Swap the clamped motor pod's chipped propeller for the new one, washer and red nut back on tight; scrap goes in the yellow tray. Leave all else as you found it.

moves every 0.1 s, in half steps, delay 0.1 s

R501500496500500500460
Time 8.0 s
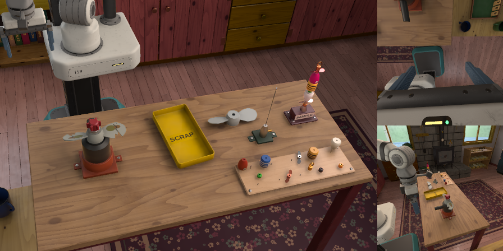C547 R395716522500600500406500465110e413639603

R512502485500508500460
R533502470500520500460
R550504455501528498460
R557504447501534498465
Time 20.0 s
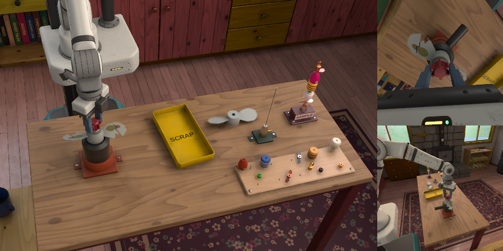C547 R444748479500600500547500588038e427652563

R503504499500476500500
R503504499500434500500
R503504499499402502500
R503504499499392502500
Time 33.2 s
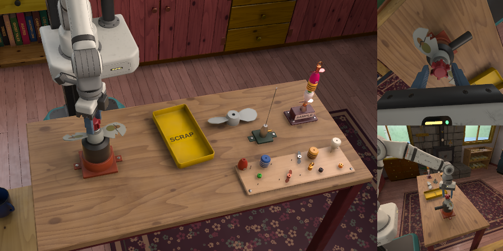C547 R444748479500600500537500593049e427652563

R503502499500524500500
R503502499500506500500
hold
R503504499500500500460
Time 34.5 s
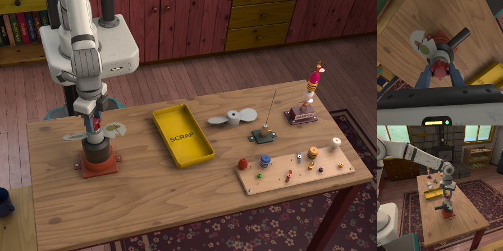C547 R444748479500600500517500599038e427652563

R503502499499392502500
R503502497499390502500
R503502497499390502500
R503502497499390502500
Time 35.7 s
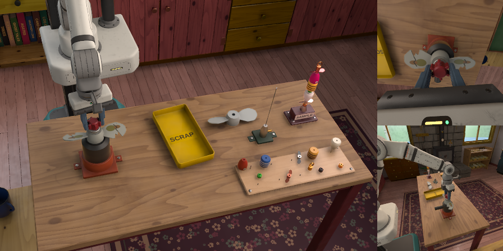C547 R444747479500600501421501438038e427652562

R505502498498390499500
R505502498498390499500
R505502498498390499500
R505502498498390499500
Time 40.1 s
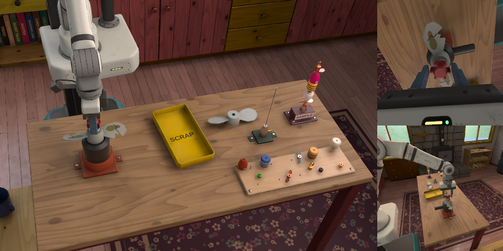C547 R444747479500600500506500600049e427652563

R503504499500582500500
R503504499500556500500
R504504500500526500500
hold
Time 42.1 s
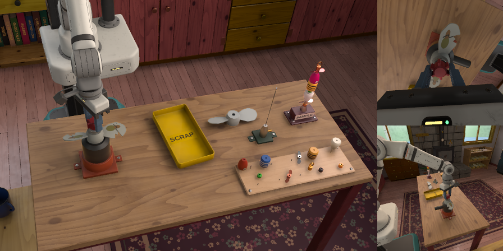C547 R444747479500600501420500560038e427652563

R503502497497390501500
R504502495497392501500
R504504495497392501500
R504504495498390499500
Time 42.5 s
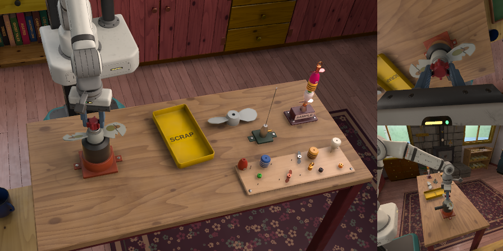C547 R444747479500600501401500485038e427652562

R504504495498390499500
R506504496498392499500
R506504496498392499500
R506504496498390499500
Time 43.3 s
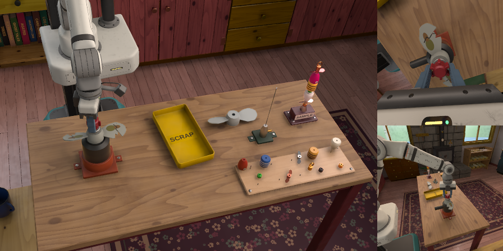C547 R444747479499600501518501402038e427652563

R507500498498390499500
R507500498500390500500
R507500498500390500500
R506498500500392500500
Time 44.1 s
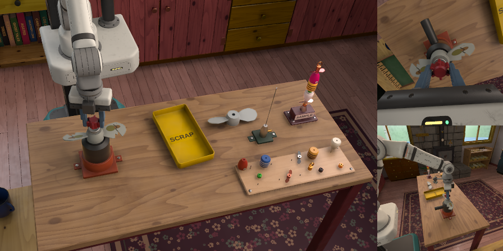C547 R444746479500600500600500500038e427652563

hold
hold
R504482500500506500500
R505462498500512500500
R514458491500518500500
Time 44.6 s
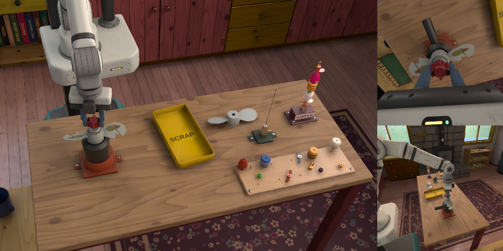C547 R444743478500600500600500498038e427651564

R525472480500524500500
R536502469502532501500
R540528462500536500500
R540544462500536500500
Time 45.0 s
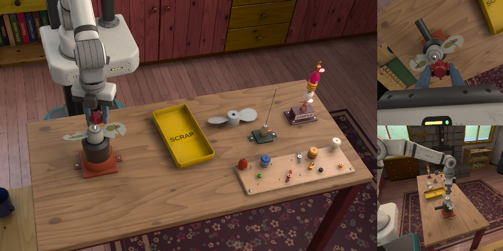C547 R449739474500600501598500478038e430655559

R539550466500536500500
R538554469500538500500
R536556469500538500500
R533556470500536500500
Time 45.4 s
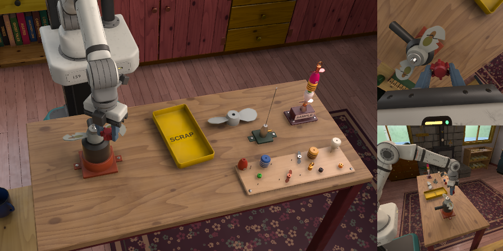C547 R457750467500600501588501452038e435662550

R532558472500536500500
R532558474498536499500
R530560473498538499500
R529560475500538500500
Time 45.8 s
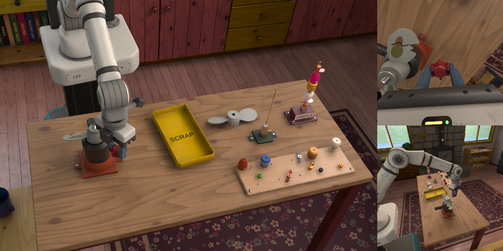C547 R463761461500600500572500431038e439670543

R529562475500536500500
R528562477500536500500
R526562478500536500500
R522564481500536500500
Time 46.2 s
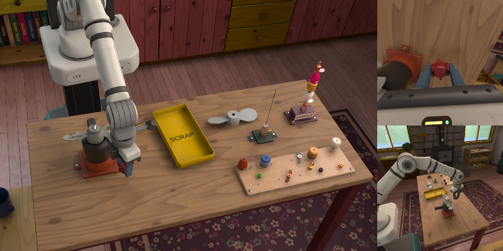C547 R469774456500600500550500414038e443679536

R519566484500536500500
R513560488500526500500
R507554494500516500500
R503542497
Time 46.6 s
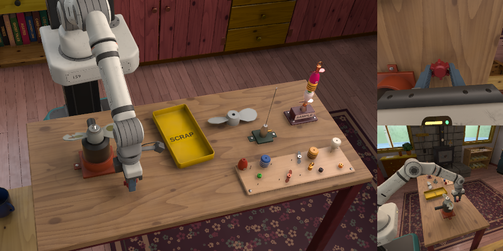C547 R472786453500600501530501405038e446687531

R502530501
R503516499
hold
R503508499500500500500
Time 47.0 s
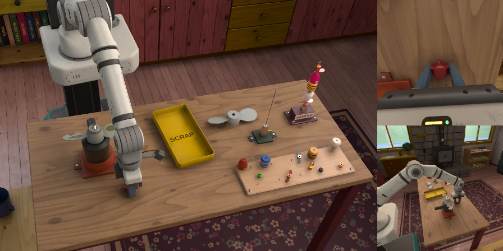C547 R472791453500600500528500404038e446688530

hold
R503508499500500500513
hold
hold
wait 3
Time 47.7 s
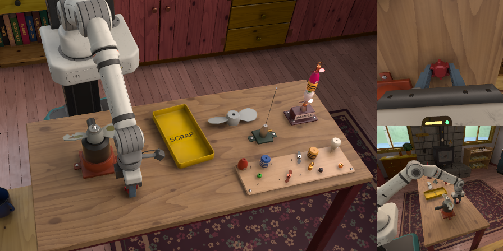C547 R472791453500600500528500404043e446689530

hold
hold
R503498499
R503478499
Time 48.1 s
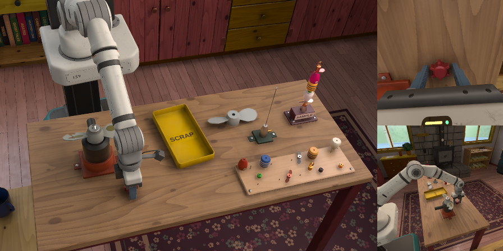C547 R472791453500600500528500404051e446688530

R500454500500500500492
R496432505
R489422511
R479416520
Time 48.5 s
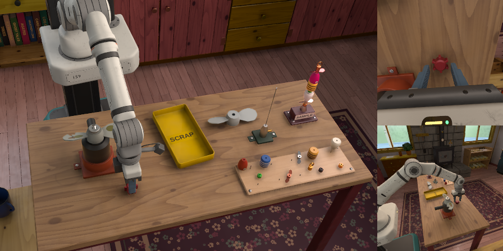C547 R471780454500600500528500404043e444681535

R470414529
R462412537
R461414541
R458418542
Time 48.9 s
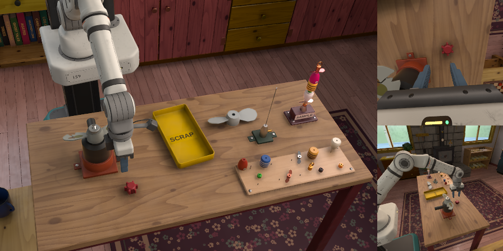C547 R464760460500600500528500404043e438667545

R454422542
R450426547
R448432551
R452452548
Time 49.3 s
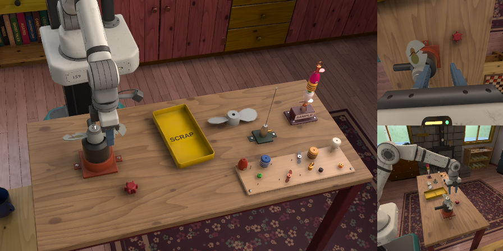C547 R453743470500600500528500404043e430655558

R457480539
R470516527
R483544515
R496556505
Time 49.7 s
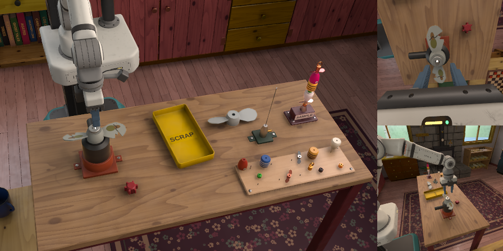C547 R444741478500600500528500404043e427651564

R502554501
R503542499
R503530499
hold
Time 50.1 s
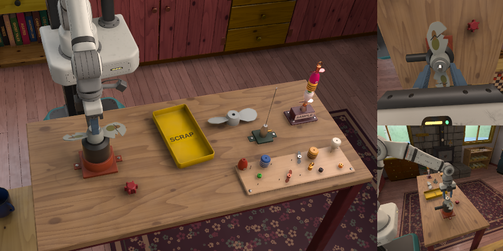C547 R444750479500600500528500404043e427653561

hold
R503504499500500500460
R503504499500500500460
R503504499500500500460
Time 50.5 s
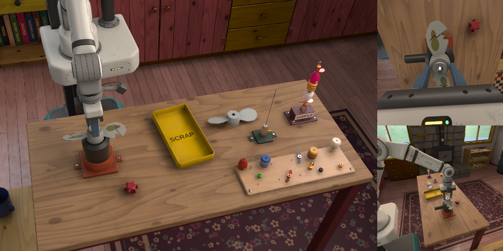C547 R444751479500600500528500404039e427653561

R504502500500500500466
hold
hold
hold
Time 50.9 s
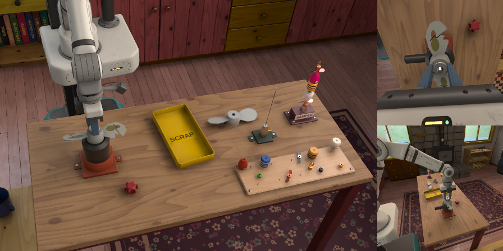C547 R444751479500600500528500404031e427653561

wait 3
R503484499
R503464499
R500454500
R496458505
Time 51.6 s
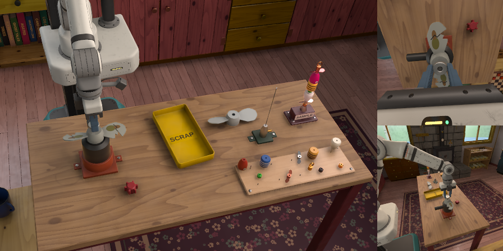C547 R444744479500600500528500404031e427651564

R483478515
R470502527
R457534539
R448558546
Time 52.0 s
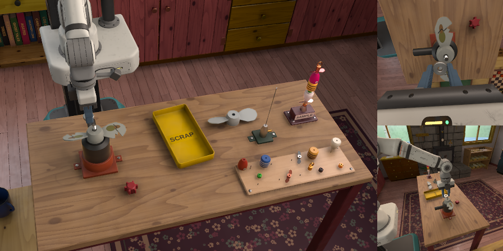C547 R437744484501600500528500404031e424648569

R445572549
R448578546
R450580545
R452582541
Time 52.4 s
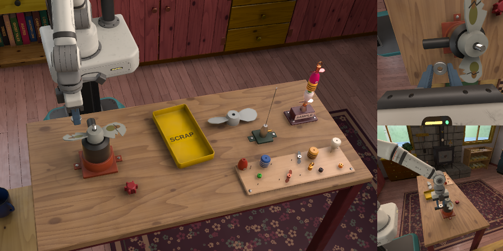C547 R426759495501600500528500404031e420647571

R454586540
R458588537
R464590531
R473588526
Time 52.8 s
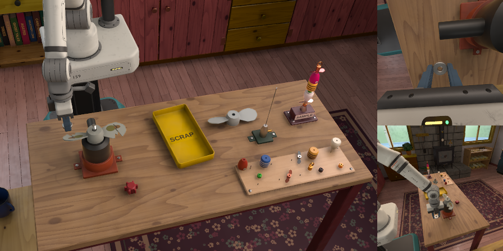C547 R416778503501600500528500404031e417650566

R483576515
R496558505499500502500
R502540501
R503526499
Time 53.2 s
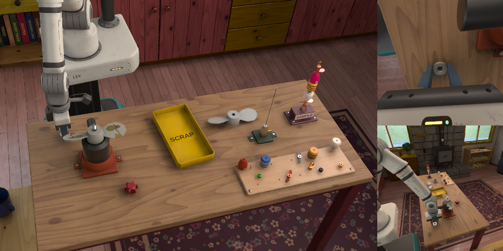C547 R414790505500600500528500404031e416654558

R503514499
hold
hold
R503510499500500500517
hold
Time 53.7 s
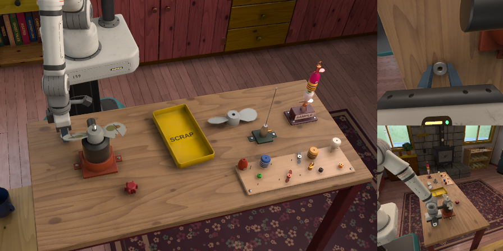C547 R414791505500600500528500404031e416654557

hold
hold
hold
hold
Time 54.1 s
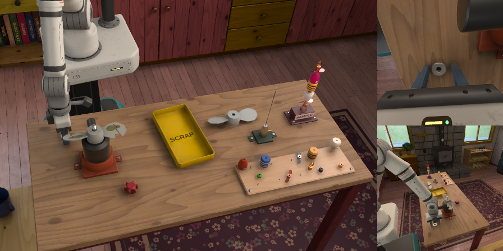C547 R414791504500600500528500404047e416655557

R503494503502500501521
R503468503
R508436495
R514412491
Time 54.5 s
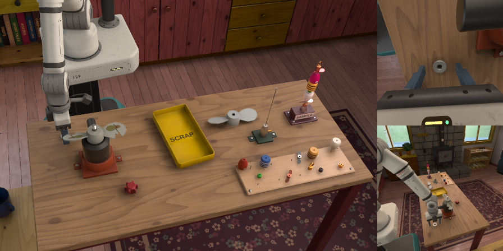C547 R414784505500600500528500404068e416652562

R521400485
R528398478
R537404471
R544410463
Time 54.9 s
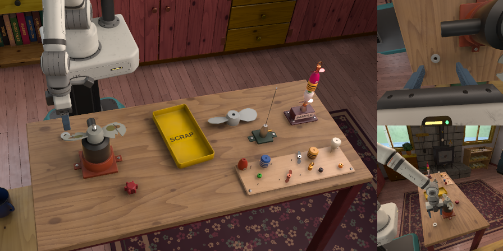C547 R419762500500600500528500404068e418646574

R551416457
R557422451
R566434446
R573448438
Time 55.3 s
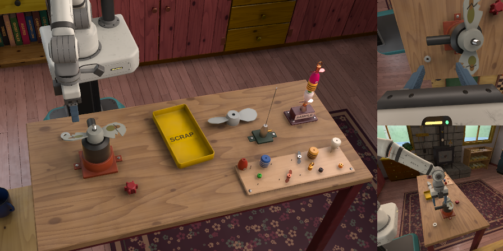C547 R431745490500600500528500404068e421646574

R571470439
R563498447
R545528462
R526552478
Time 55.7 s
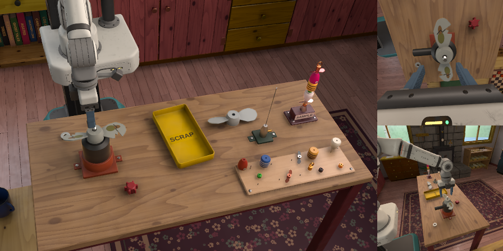C547 R443743480500600501528501404068e426651565

R510566491
R505568498
R504558500
R502542501
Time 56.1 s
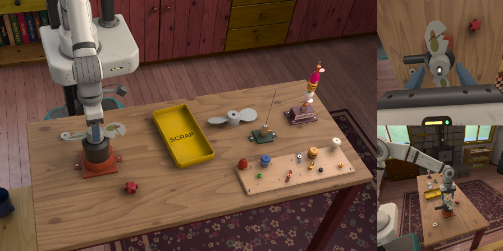C547 R444756479500600501528501404068e428654559

R502524501
R503512499
hold
hold
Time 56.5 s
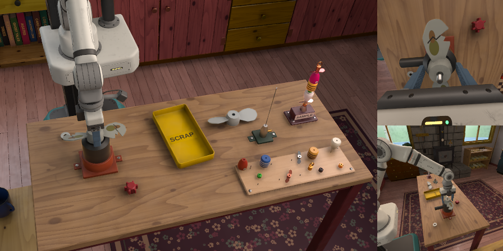C547 R444759479500600500528500404068e428655558

R503502499500500500460
R503502499500500500460
R503502499500500500460
R503504499500500500460
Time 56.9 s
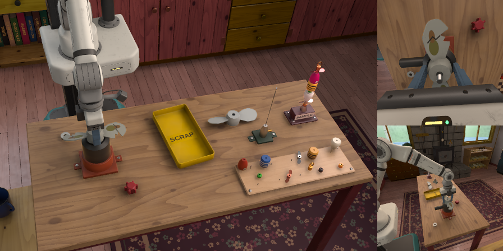C547 R444758479500600500528500404052e428655558

R503504499500500500490
R503504499500500500490
R503504499500500500490
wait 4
R503480499
R503456499
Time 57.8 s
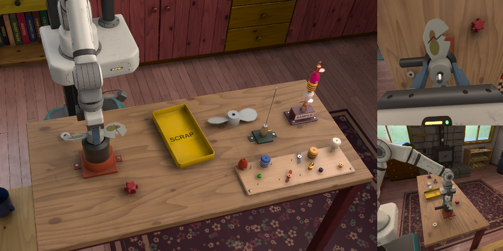C547 R444757479500600501528500404051e428654559

R503438499
R504438500
R507440503499506502500
R514444508499514502500
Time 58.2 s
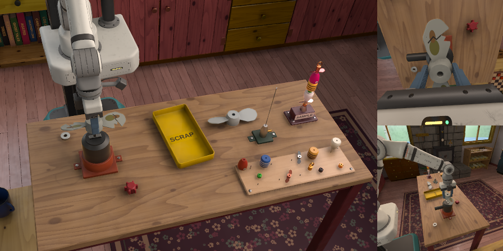C547 R444744479500600500527500404051e427651564

R532460523500526500500
R551480539501534498500
R561500547502538501500
R562510550502538501500
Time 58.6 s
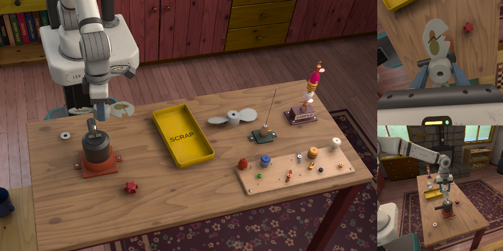C547 R453738486500600500504500400051e429648570

R563518548500538500500
R562522550501538498500
R562524550501540498500
R561526547501540498500
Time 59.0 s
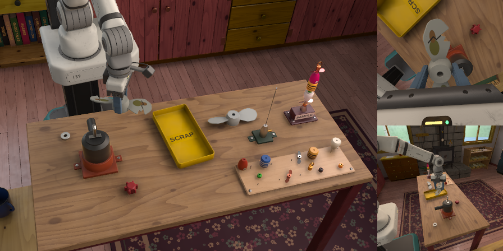C547 R466742497500600500475500403051e432647575

R559528546502538501500
R559530546502538501500
R559532546500540500500
R559532546501540498500
